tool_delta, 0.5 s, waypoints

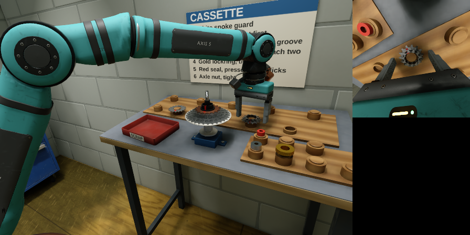R 231 306 637, 0 100 0, -71 0 71, 85. Base. Camera 351, -4 41 91, 100 10 0

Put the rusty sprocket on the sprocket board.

R596538360500500500500 B500500500
